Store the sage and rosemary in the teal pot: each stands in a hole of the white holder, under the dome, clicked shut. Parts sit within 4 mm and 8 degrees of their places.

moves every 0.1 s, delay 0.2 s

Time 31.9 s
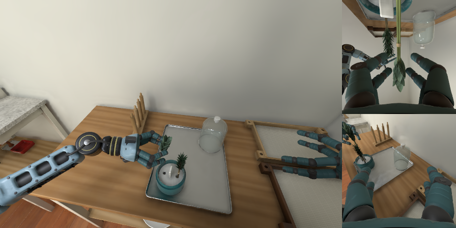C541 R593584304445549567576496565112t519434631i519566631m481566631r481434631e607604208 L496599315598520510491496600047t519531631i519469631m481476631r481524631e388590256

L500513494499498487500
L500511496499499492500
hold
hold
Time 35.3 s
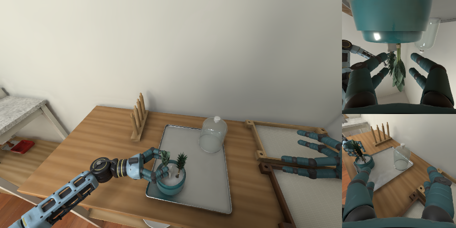C541 R593584304445549568576496565112t519434631i519566631m481566631r481434631e607604208 L497619314599503511489500599047t519531631i519469631m481469631r481531631e399606245

R489497517497498498500t500512500i500488500m500488500r500512500 L482497497
R481495531495496497500t500511500i500489500m500489500r500511500 L472496495
R474496541494496497500t500511500i500489500m500489500r500511500 L465494493
R469499549495496497500t500511500i500489500m500489500r500511500 L461491486
R465503553496497497500t500511500i500489500m500489500r500511500 L459488479e483479470
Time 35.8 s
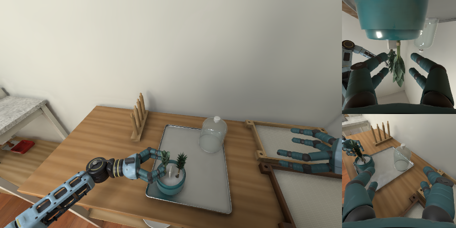C541 R590584310444552564574497567093t519446631i519555632m481555632r481445632e614598215 L491618313599503512488500599047t519531631i519469631m481469631r481531631e396603242

R462507555496499497500t500511500i500490500m500490500r500510500e511480552 L459487473e484478466
R460511555497500497500t500511500i500490500m500490500r500510500e499490557 L461487472
R459513554496501496500t500504500i500490500m500490500r500510500e488497562 L467489476
R457513555495501495500t500505499i500496499m500496499r500504499 L475491481
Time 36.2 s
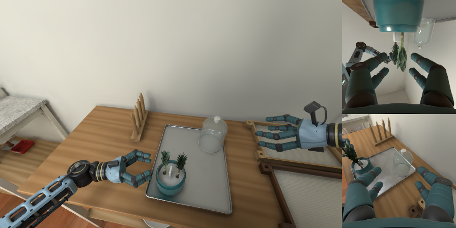C541 R579585327443557559571499570067t519460631i519543632m481543632r481457632e619591230 L479615307599504512488500599047t519531631i519469631m481469631r481531631e390596232

R455511555493501492500i500496499m500496499r500504499 L485494488
R454509555491500490500t500510499i500486498m500486498r500514498
R457507551489499489500t500501500i500498500m500498500r500502500
R461506546489498488500 L498499498
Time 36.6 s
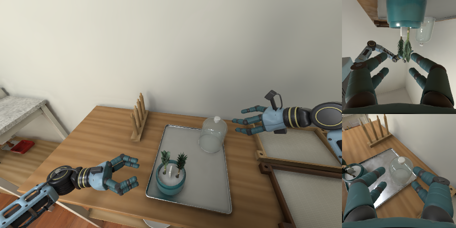C541 R567590344447564555572500570053t519466631i519535631m481535631r481465631e612590252 L471613302599503512488500599047t519531631i519469631m481469631r481531631e389592227

R468506536490498489500 L499499498
R476506525493499491500
R485504514
R493502506498500497500
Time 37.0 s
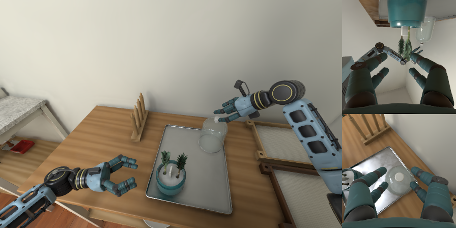C541 R556592358453576545570501571050t519467631i519533631m481533631r481467631e601584269 L471613301599503511489500599047t519531631i519469631m481469631r481531631e389592226

hold
hold
hold
hold
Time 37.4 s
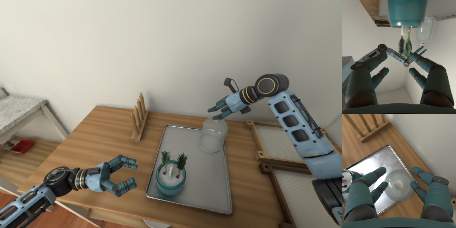C541 R553593361456579543570500571051t519467631i519534631m481534631r481466631e599583271 L471612301599503511489500599047t519531631i519469631m481469631r481531631e389592226

hold
hold
R501499498 L501500499
L502500499
R501499498
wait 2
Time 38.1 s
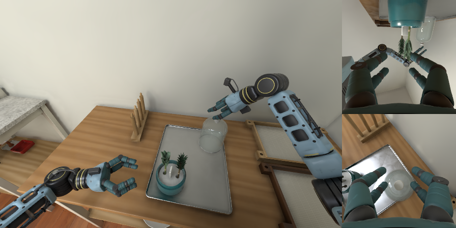C541 R553593361456579543570500571051t519467631i519534631m481534631r481466631e599583271 L471613301599503511489500599047t519531631i519469631m481469631r481531631e389592226

R501508498
R501516498
R501522498
R501522498
R501516498
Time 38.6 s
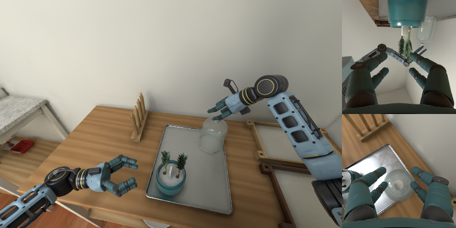C541 R553596361456579543570500571051t519467631i519534631m481534631r481466631e599585270 L471613301599503511489500599047t519531631i519469631m481469631r481531631e389592226

hold
hold
hold
hold
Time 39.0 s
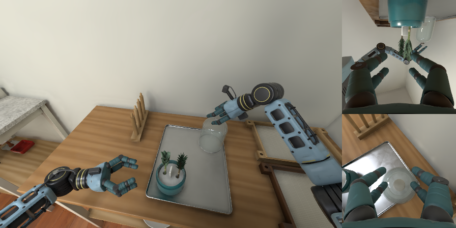C541 R553601360456579543570500571051t519467631i519534631m481534631r481466631e599587269 L471613301599503511489500599047t519531631i519469631m481469631r481531631e389592226

Rm500492500r500508500
Rm500488502r500512502
R500500499m500477494r500523494
Rm500477493r500523493
Rm500478492r500522492
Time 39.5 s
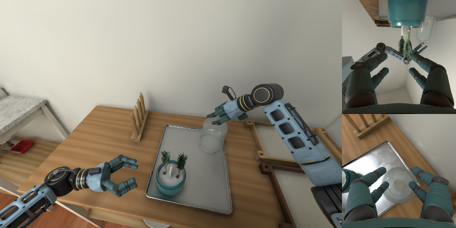C541 R553601360456579543570500571051t519467631i519534631m481526632r481474632e599587269 L471613301599503511489500599047t519531631i519469631m481469631r481531631e389592226

Rm500479491r500521491
Rm500479491r500521491
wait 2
R501488499
R501475499
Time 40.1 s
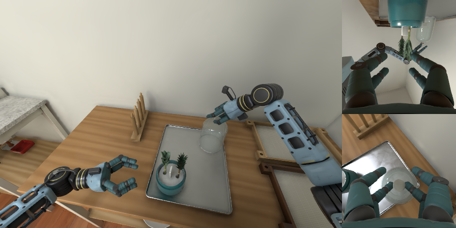C541 R553601360456579543570500571051t519467631i519534631m481519630r481481630e599587269 L471613301599503511489500599047t519531631i519469631m481469631r481531631e389592226

R501457499
R500444499
R500432499
R500426498
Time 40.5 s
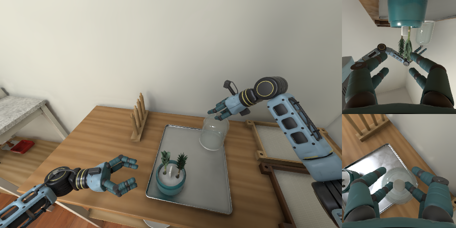C541 R554591360456579543570500571051t519467631i519534631m481519630r481481630e599582272 L471613301599503511489500599047t519531631i519469631m481469631r481531631e389592226

R500423498
R499422497
R495423494500499500500
R489427488500498500500
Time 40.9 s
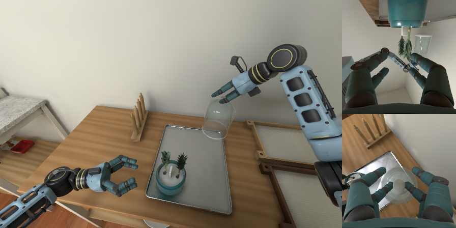C541 R554568360456579543570500571051t519467631i519534631m481519630r481481630e597570278 L471613301599503511489500599047t519531631i519469631m481469631r481531631e389592226

R476442476500496500500e489469510
R462459464500493500500e492482506
R453476454501491500500e497495502
R447487449501490500500e500499500
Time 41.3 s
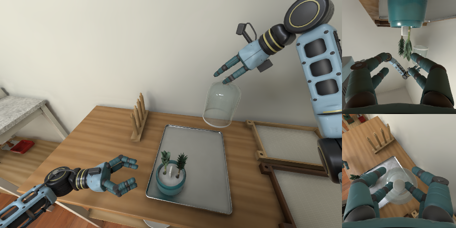C541 R547548355455579541568500574051t519467631i519534631m481519630r481481630e593559282 L471612301599503511489500599047t519531631i519469631m481469631r481531631e389592226

R445495447500490501500e500500500
R444498446499490501500e500498500
R443499445499489501500e494497503
R443499445499489500500e490497505
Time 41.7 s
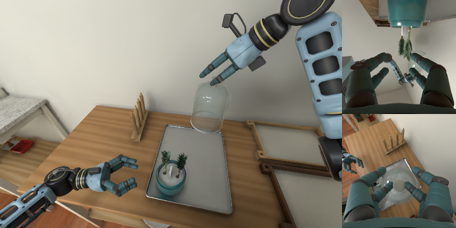C541 R528545338451579537559499581051t519467631i519534631m481519630r481481630e593559282 L471612301599503511489500599047t519531631i519469631m481469631r481531631e389592226

R443499445499489500500
R444501446499489500500
R450509451499490501500
R457519458499492501500
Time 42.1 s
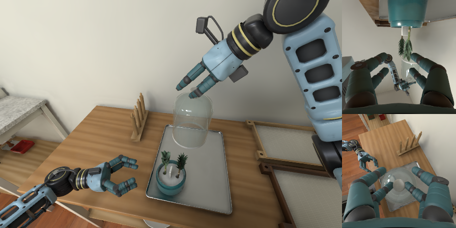C541 R512545324448579532551499586051t519467631i519534631m481519630r481481630e589557285 L471613301599503511489500599047t519531631i519469631m481469631r481531631e389592226

R472532470499494501500
R484542482
R494550492
R498555496
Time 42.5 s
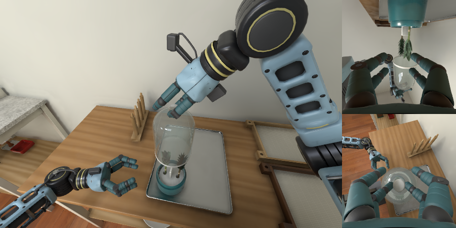C541 R501553313446579528545499589051t519467631i519534631m481519630r481481630e586562286 L471613302599503511489500599047t519531631i519469631m481469631r481531631e389592226

R499557497
R500556497
R500549497
R500539497
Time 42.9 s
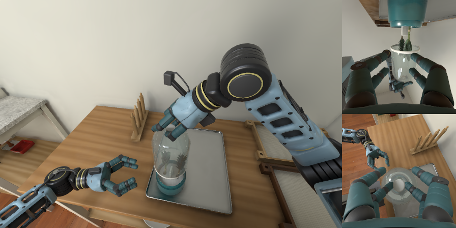C541 R500570313445579527544500590051t519467631i519534631m481519630r481481630e589574282 L471613301599503511489500599047t519531631i519469631m481469631r481531631e389592226

R500524498
hold
R501504498
hold
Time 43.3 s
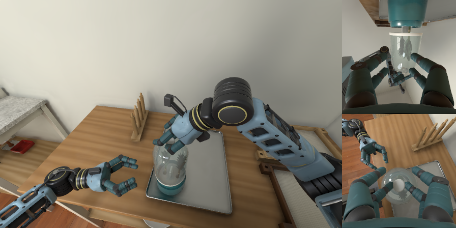C541 R500581313445579527544500590051t519467631i519534631m481519630r481481630e591579278 L471613302599503511489500599047t519531631i519469631m481469631r481531631e389592226

hold
R501500499
hold
R501501499
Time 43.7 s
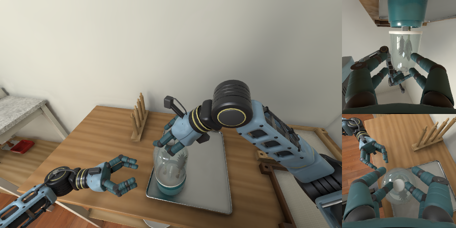C541 R500581313445579527544500590051t519467631i519534631m481519630r481481630e591580278 L471613302599503511489500599047t519531631i519469631m481469631r481531631e389592226

R502503499
R502505499
R502506499
R502507499
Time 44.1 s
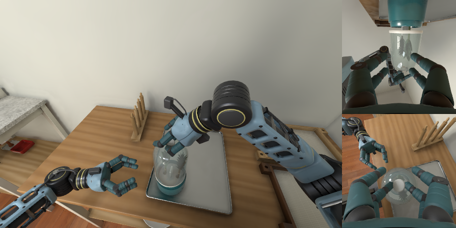C541 R500582313445579527544500590051t519467631i519534631m481519630r481481630e592580278 L471613302599503511489500599047t519531631i519469631m481469631r481531631e389592226

R502507499
R501507499
R501507499
R501507498
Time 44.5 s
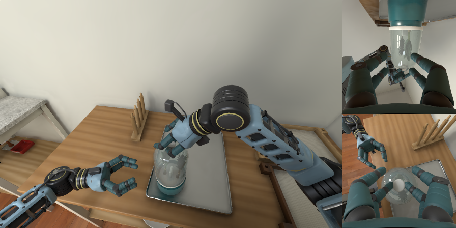C541 R500584313445579527544500590051t519467631i519534631m481519630r481481630e592581277 L471613302599503511489500599047t519531631i519469631m481469631r481531631e389592226

R501507498
R501507498
R501507499
R501507499
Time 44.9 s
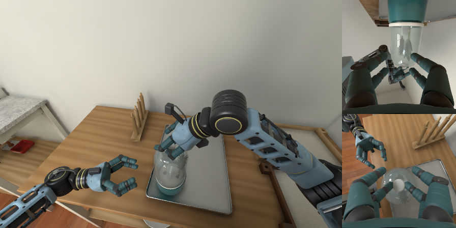C541 R500587313445579527544500590051t519467631i519534631m481519630r481481630e593583276 L471613302599503511489500599047t519531631i519469631m481469631r481531631e389592226

R501508499
R501510499
R501512499
R501514499
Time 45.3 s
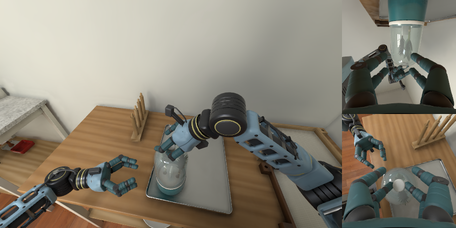C541 R501588313445579527544500590051t519467631i519534631m481519629r481482629e593583276 L471613302599503511489500599047t519531631i519469631m481469631r481531631e389592227

R501500500500500500500
hold
hold
hold
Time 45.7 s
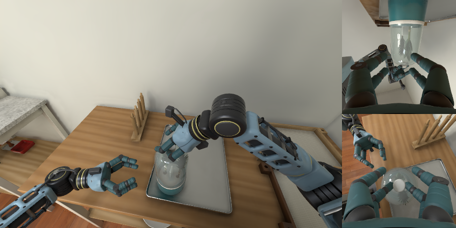C541 R501588313445579527544500590051t519467631i519534631m481519629r481482629e593583276 L471613302599503511489500599047t519531631i519469631m481469631r481531631e389592227

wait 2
R500498498500501500500
R500496498
hold
R501497499500500500500
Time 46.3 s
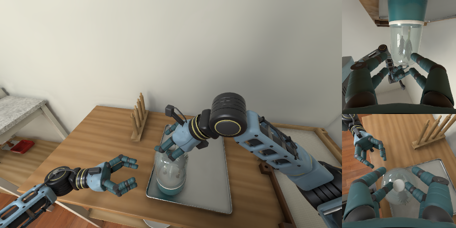C541 R501587313445579528545500589051t519467631i519534631m481519629r481482629e593583276 L471612302599503511489500599047t519531631i519469631m481469631r481531631e389592226

R501497498
hold
hold
Rm500516500r500484500
Rm500515500
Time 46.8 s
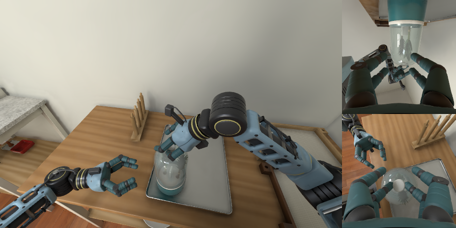C541 R500587313445579527545500589051t519467631i519534631m481519629r481481630e593583276 L471612301599503511489500599047t519531631i519469631m481469631r481531631e389592226

Rm500515499
R501500499m500513500r500487500
Rm500505501r500495501
Rm500501502r500499501
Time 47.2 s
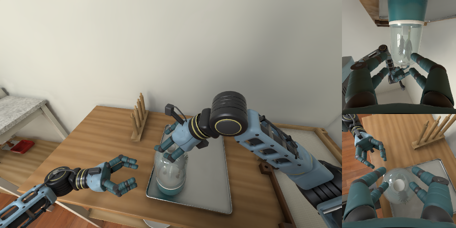C541 R501587313445579528545500589051t519467631i519534631m481534629r481466630e593583276 L471613302599503511489500599047t519531631i519469631m481469631r481531631e389592226

Rm500498501r500502501
Rm500498501
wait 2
Rr500501500
hold
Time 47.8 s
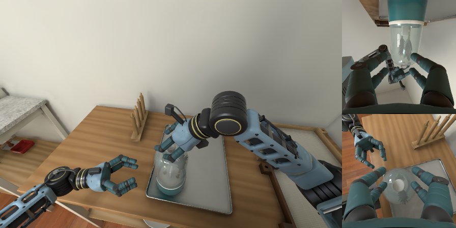C541 R501587313445579527545500589051t519467631i519534631m481534631r481466631e593583276 L471613302599503511489500599047t519531631i519469631m481469631r481531631e389592226

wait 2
R501490499
R502479498
R508471496
R517469494
R535476489
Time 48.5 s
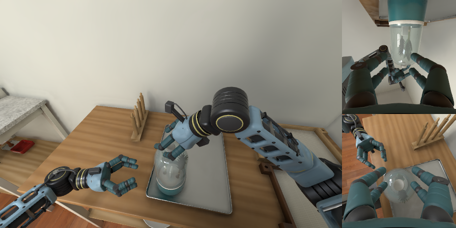C541 R501582313445579528545500589051t519467631i519534631m481534631r481466631e592580277 L471613302599503511489500599047t519531631i519469631m481469631r481531631e389592226

R551484485
R560491482
R560494482
R550497485
